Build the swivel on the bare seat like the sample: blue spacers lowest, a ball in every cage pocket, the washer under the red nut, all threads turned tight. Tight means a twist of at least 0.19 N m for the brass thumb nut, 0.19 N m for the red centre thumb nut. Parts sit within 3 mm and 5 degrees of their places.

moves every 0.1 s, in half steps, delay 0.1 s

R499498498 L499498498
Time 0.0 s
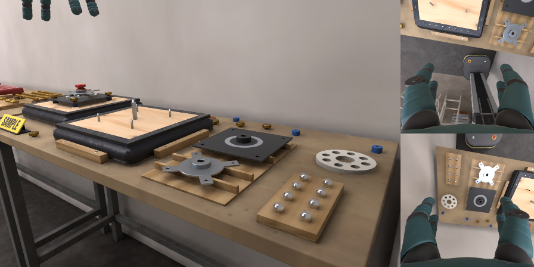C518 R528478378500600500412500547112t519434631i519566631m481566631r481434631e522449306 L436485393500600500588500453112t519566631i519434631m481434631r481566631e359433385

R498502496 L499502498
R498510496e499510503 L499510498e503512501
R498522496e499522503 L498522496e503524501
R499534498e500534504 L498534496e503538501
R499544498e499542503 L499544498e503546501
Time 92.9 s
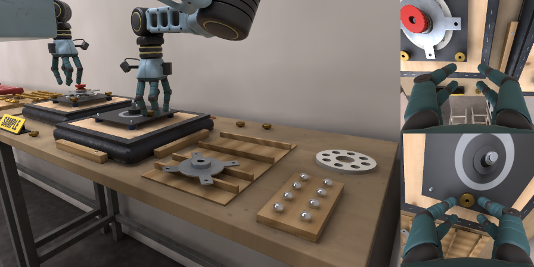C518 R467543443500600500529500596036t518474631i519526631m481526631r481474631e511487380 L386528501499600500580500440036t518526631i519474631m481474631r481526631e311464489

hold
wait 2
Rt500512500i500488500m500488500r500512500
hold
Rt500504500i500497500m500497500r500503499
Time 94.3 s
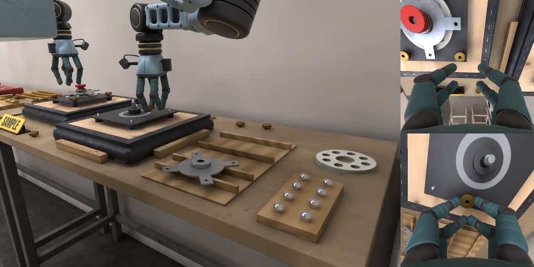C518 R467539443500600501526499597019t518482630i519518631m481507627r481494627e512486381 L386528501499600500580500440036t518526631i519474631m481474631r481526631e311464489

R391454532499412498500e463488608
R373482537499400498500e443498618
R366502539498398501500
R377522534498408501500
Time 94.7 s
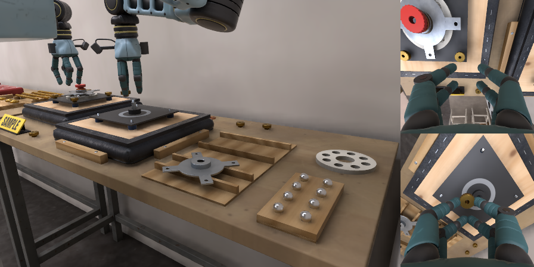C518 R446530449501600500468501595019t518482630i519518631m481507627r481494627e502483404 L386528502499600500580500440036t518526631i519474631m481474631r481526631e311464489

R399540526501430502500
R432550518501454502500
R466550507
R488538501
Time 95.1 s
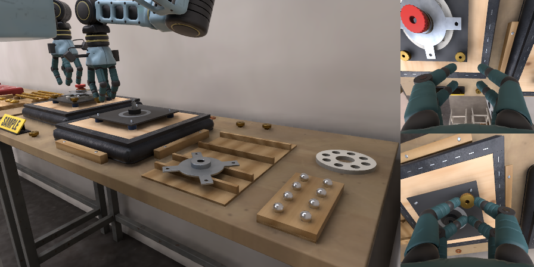C518 R430536454501600500434501575019t518482630i519518631m481507627r481494627e494485413 L385528502499600500580500440036t518526631i519474631m481474631r481526631e311464489

R499520498
hold
hold
R501500497
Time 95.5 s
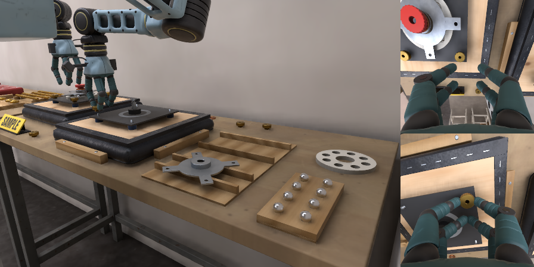C518 R428541455501600500432501573019t518482630i519518631m481507627r481494627e492487413 L386528501499600500580500440036t518526631i519474631m481474631r481526631e311464489

hold
hold
hold
R502498496
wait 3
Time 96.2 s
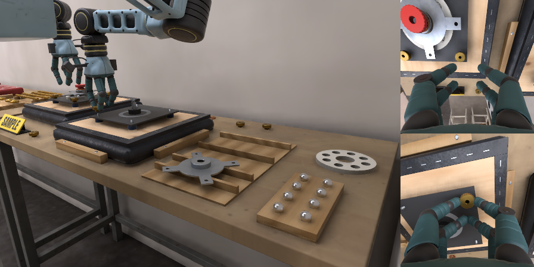C518 R429541454501600500432500573019t518482630i519518631m481507627r481494627e492487413 L385528501500600500580500440036t518526631i519474631m481474631r481526631e311464489

R501500497
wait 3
R501502497501500502500
R501504497
R501508497
R501512497
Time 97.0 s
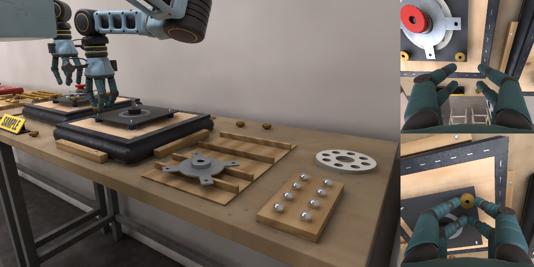C518 R429542454500600500432500573019t518482630i519518631m481507627r481494627e493487413 L385528501500600500580500440036t518526631i519474631m481474631r481526631e311464489

R501510497
R501506497
R501502497
hold
hold
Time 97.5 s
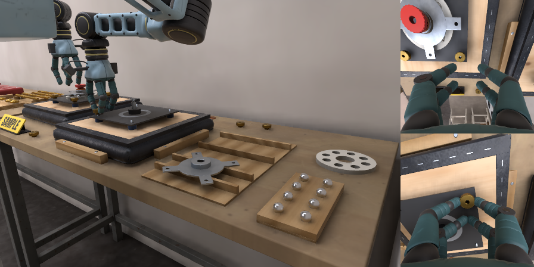C518 R429543455500600500432500573019t518483630i519518631m481507627r481494627e493488412 L385528501500600500580500440036t518526631i519474631m481474631r481526631e311464489

R502502496500514500500t500513496i500478491m500491496r500509496
R504502492500534500500t500522490i500466481m500480488r500520488
R506502488500562500500t500527486i500460473m500473481r500527481
R507502485500588500500i500459473
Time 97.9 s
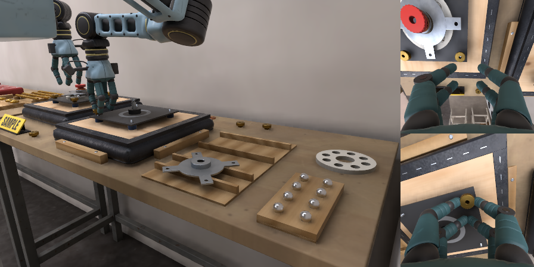C518 R429544454500600500447500584017t518483630i519517631m481505627r481495627e493490411 L385528501500600500580500440036t518526631i519474631m481474631r481526631e311464489

R506502481500602500500t501527486i500459472m500473480r500527480e499526481
R504502481500608500500e497526482
R501502480499608498500
R498502480499608498500
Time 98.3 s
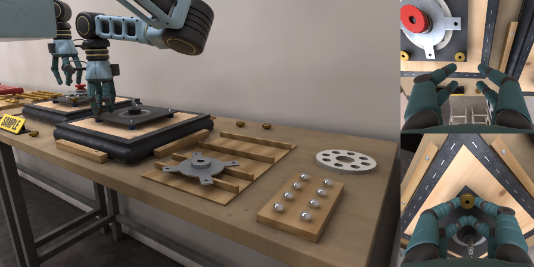C518 R430544451500600500500500600017t519484630i519517631m481505627r481495627e493493408 L386528501500600500580500440036t518526631i519474631m481474631r481526631e311464489

R494502480500608500500
R493502483500602500500
R494498487500572500500e490516492
R497494492e498498504
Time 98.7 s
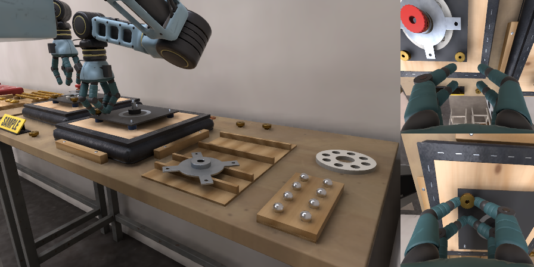C518 R429544448500600500561500580017t519484630i519517631m481505627r481495627e491500404 L385528501500600500580500440036t518526631i519474631m481474631r481526631e311464489

Re502490506
hold
hold
hold
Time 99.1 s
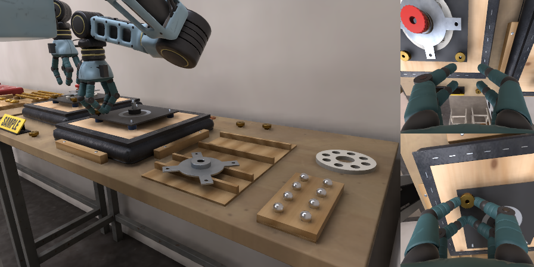C518 R429543448500600500567500574017t519484630i519517631m481505627r481495627e491499405 L385528502500600500580500440036t518526631i519474631m481474631r481526631e311464489

R501498497
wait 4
R501498497
Rm500474480r500526480
Rm500475480r500525480
Rt499526488i500460474m500476482r500524482
Rt500513495i500479491m500489493r500511493
R501496497t500499500i500501500m500504500r500496500
R501496497502500499500t500498500i500502500m500506500r500494500
R501496497t500496500i500504500m500508501r500492501
R501484497t500492500i500508500m500515503r500485503e503488508
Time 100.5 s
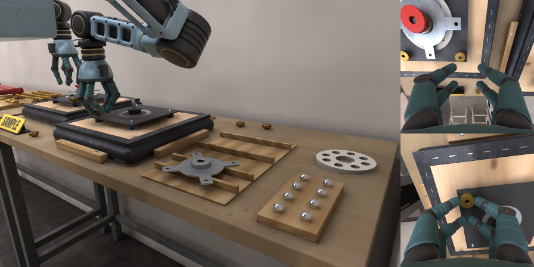C518 R429543448500600500567500574022t519481630i519519631m481509626r481492626e491499405 L385528501500600500580500440036t518526631i519474631m481474631r481526631e311464489

R501466497t500491500i500508499m500515503r500484503e511472516
R513438501t500495500i500505500m500513503r500486503e527442525
R532412504500502500500t500499500m500508502e543412526
R566414510e558406503
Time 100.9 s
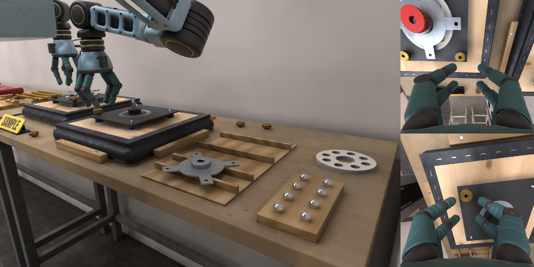C518 R430536448501600501567499574037t519473631i519526631m481524630r481476630e493494407 L385528501500600500580500440036t518526631i519474631m481474631r481526631e311464489

R603436519498502501500m500502501r500498501
R629472525498504501500
R643502527
R646522528500504500500
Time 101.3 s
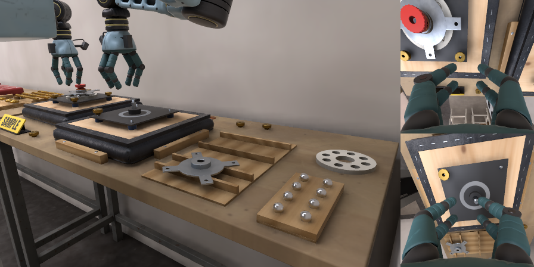C518 R449526452500600500569500572037t519474631i519527631m481527631r481473631e504481403 L386528501500600500580500440036t518526631i519474631m481474631r481526631e311464489

R643532527m500499500r500501500
R643536527501504497500
R643538527501504497500
R644536529
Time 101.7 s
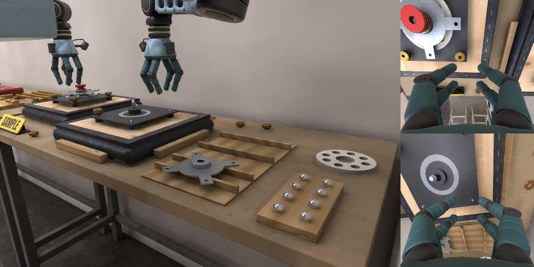C518 R478532459499600500571501571037t519474630i519527631m481526631r481474631e512479390 L385528501500600500580500440036t518526631i519474631m481474631r481526631e311464489

R644538529502504499500
R644538529
R643540527502504499500
R642542526
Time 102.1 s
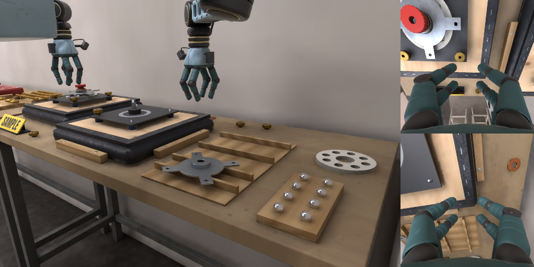C518 R504540464499600500572501569036t519474631i519527631m481526631r481474631e512479388 L386528501500600500580500440036t518526631i519474631m481474631r481526631e311464489

R638546524502504496500
R622554515
R597560503
R566560493
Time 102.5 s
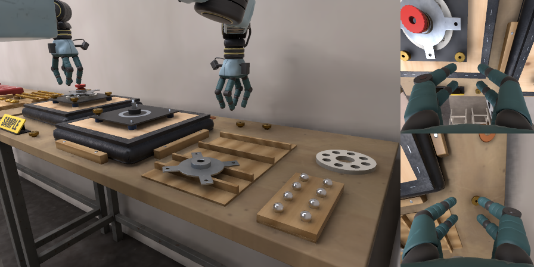C518 R525548468499600500573501568036t519474630i519527631m481526631r481474631e510480393 L386528501499600500580500440036t518526631i519474631m481474631r481526631e311464489

R536550489
R515534490
R504516495
R499506496
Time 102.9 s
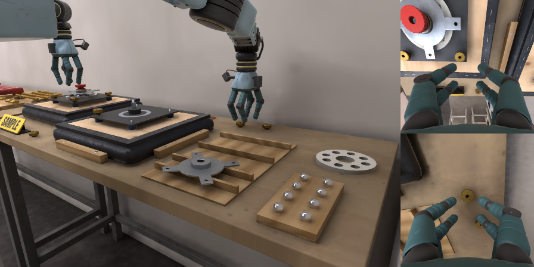C518 R532556466500600500573500568036t519474631i519527631m481526631r481474631e508483395 L386528501499600500580500440036t518526631i519474631m481474631r481526631e311464489

hold
hold
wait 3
R497498499
hold
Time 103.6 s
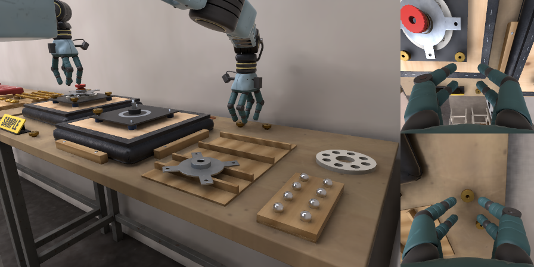C518 R532556466500600500573499568036t519474630i519527631m481526631r481474631e508483395 L386528501499600500580500440036t518526631i519474631m481474631r481526631e311464489

hold
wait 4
R499514498
R498526501498498501500
R498528501
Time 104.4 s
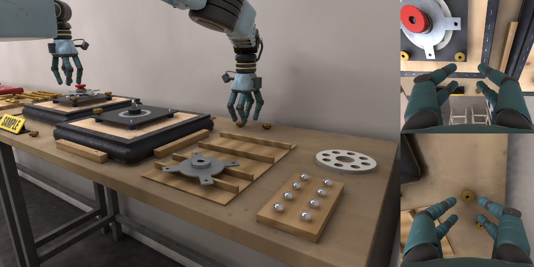C518 R532557466500600500573500568036t519474630i519527631m481526631r481474631e507484396 L386528501499600500580500440036t518526631i519474631m481474631r481526631e311464489

R500520500
R501510497
hold
hold
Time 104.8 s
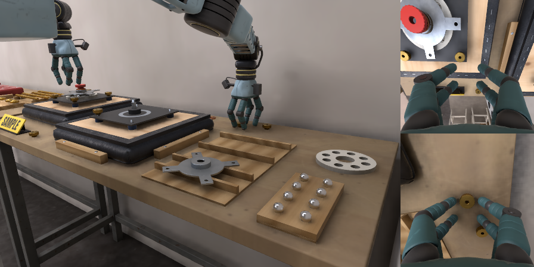C518 R532561467500600499573501569036t519474631i519527631m481526631r481474631e505485398 L386528501499600500580500440036t518526631i519474631m481474631r481526631e311464489

hold
Rt500505500i500494500m500495500r500505500
Rt500511500i500488500m500488500r500512500
Ri500488500
Rt500501500i500496499m500497499r500503499
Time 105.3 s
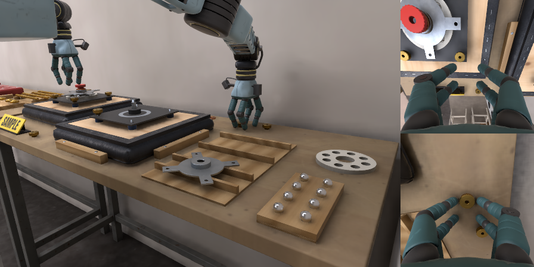C518 R532561467500600500573500569028t519478631i519522631m481522631r481478631e505485398 L386528501499600500580500440036t518526631i519474631m481474631r481526631e311464489

Rt500503498i500492497m500493497r500507497
Rt500508497i500486494m500489495r500511495
R498496497t500510496i500485494m500487495r500513495 L502498496
R496480498t500511497m500490496r500510496 L511498480
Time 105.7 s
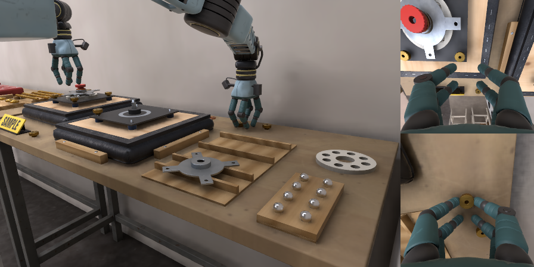C518 R532561467500600500573500569020t519481630i519517630m481513629r481487629e505485398 L386528501499600500580500440036t518526631i519474631m481474631r481526631e311464489

R491460497502496499500i500485495m500494498r500506498 L524498461
R464440493502480499500e526476467 L544500433
R430428487502456499500 L563500408
R398428483500432500500 L576500389
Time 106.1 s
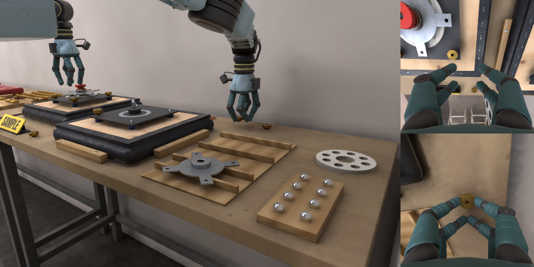C518 R530555467501600500570499572019t519483630i519518631m481506627r481494627e508483395 L390528496499600500580500440036t518526631i519474631m481474631r481526631e314465492

R383432482498414501500 L582498380
R373440481497404502500 L583500374
R368446482497400502500 L583502374e645552533
R365452481498402501500 L580506374499500498500
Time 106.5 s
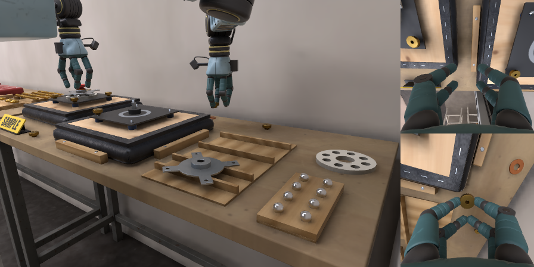C518 R510543464501600501528499596019t519483630i519518631m481506627r481494627e512479387 L404528475499600500580501440036t518526631i519474631m481474631r481526631e333475500

R368460482498406501500e499486516 L577512379
R384482483498426501500 L564528395
R406504487498450504500 L548540418
R440524491 L527546452
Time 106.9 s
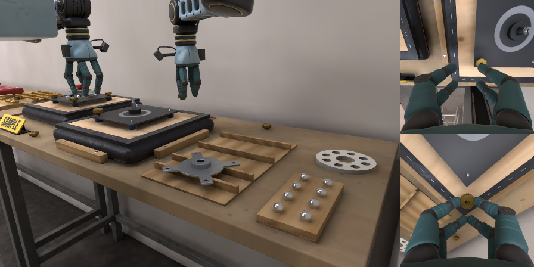C518 R487536461501600501472499596019t519483630i519518631m481506627r481494627e513477389 L419531453499600500580501440036t518526631i519474631m481474631r481526631e361484501

R471532496499490503500 L512542479
R490524500 L502526496
L497512499
hold
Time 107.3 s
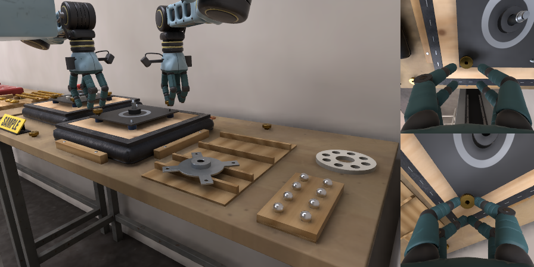C518 R480541460500600500461500592019t519483630i519518631m481506627r481494627e511480390 L422538447499600500580501440036t518526631i519474631m481474631r481526631e367489498

hold
hold
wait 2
L498500501
hold
